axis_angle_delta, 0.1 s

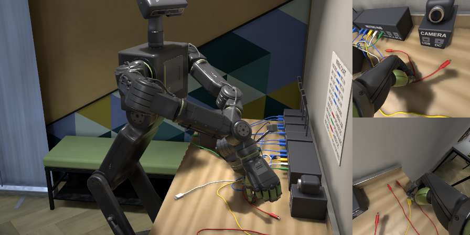R 611 -333 150, 17 30 -94, 74 -67 -8, 0, tips 10 46 123, 21 48 123, 7 44 68, -10 41 61, -22 40 55. L 497 -150 15, 15 -30 -94, -47 -86 20, 0, tips 13 -43 125, 18 -52 126, 6 -45 62, -10 -43 56, -22 -42 51. Base. Camera 846 -1393 794, -44 83 -35, 89 46 0

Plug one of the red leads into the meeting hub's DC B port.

right position: 0.0 0.0 0.0; thumb: 0.2 0.1 0.1; index: 0.0 0.0 0.0; middle: -0.1 0.0 0.1; ring: 0.0 0.0 0.0; little: 0.0 0.0 0.0
left position: -1.4 -1.3 0.0; rotation: 0.03 0.00 -1.00 1.5; thumb: 0.3 -1.2 -0.4; index: 0.1 1.3 -0.5; middle: 0.0 0.0 0.0; ring: 0.0 0.0 0.0; little: 0.0 0.0 0.0
base: 0.0 0.0 0.0
